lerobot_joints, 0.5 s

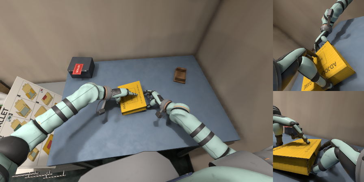R joints -6 28 -17 111 32 -27 48, 428 -179 808, 36 60 -71, 93 -20 30, 40, tips 10 4 105, 11 76 105, 5 37 56. L joints 48 21 -56 79 97 -44 -37, 445 -94 825, 4 -37 -93, -9 92 -37, 60, tips 13 10 102, 13 -89 104, 5 -37 62. Torso joints 274. Base. Head -17 50. Camera 113 -24 1390, 54 -19 -82, -29 -96 3
{"right_j1.pos": -6.4, "right_j2.pos": 27.7, "right_j3.pos": -16.8, "right_j4.pos": 111.4, "right_j5.pos": 31.8, "right_j6.pos": -27.4, "right_j7.pos": 47.6, "right_grip.pos": 49, "right_thumb_x.pos": 10.4, "right_thumb_y.pos": 4.1, "right_thumb_z.pos": 105.4, "right_index_x.pos": 11.1, "right_index_y.pos": 76.2, "right_index_z.pos": 105.1, "right_middle_x.pos": 5.3, "right_middle_y.pos": 36.8, "right_middle_z.pos": 56.1, "left_j1.pos": 47.8, "left_j2.pos": 20.8, "left_j3.pos": -56.2, "left_j4.pos": 79.1, "left_j5.pos": 97.5, "left_j6.pos": -44.3, "left_j7.pos": -37.0, "left_grip.pos": 75, "left_thumb_x.pos": 13.3, "left_thumb_y.pos": 10.1, "left_thumb_z.pos": 102.4, "left_index_x.pos": 12.8, "left_index_y.pos": -89.2, "left_index_z.pos": 103.7, "left_middle_x.pos": 5.4, "left_middle_y.pos": -36.5, "left_middle_z.pos": 62.3, "t1.pos": 273.5, "forward.pos": 0.0, "left.pos": 0.0, "turn_left.pos": 0.0, "pan.pos": -16.9, "tilt.pos": 50.2}

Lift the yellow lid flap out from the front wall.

{"right_j1.pos": -6.3, "right_j2.pos": 27.3, "right_j3.pos": -16.9, "right_j4.pos": 111.3, "right_j5.pos": 31.6, "right_j6.pos": -27.5, "right_j7.pos": 47.6, "right_grip.pos": 51, "right_thumb_x.pos": 12.5, "right_thumb_y.pos": 2.1, "right_thumb_z.pos": 105.3, "right_index_x.pos": 13.2, "right_index_y.pos": 75.0, "right_index_z.pos": 105.8, "right_middle_x.pos": 5.3, "right_middle_y.pos": 36.8, "right_middle_z.pos": 56.6, "left_j1.pos": 47.8, "left_j2.pos": 20.6, "left_j3.pos": -56.2, "left_j4.pos": 79.0, "left_j5.pos": 97.6, "left_j6.pos": -44.1, "left_j7.pos": -37.2, "left_grip.pos": 56, "left_thumb_x.pos": 13.6, "left_thumb_y.pos": 5.5, "left_thumb_z.pos": 103.2, "left_index_x.pos": 12.8, "left_index_y.pos": -88.6, "left_index_z.pos": 103.7, "left_middle_x.pos": 5.2, "left_middle_y.pos": -36.4, "left_middle_z.pos": 62.1, "t1.pos": 273.5, "forward.pos": -0.1, "left.pos": 0.0, "turn_left.pos": 0.0, "pan.pos": -16.8, "tilt.pos": 50.1}
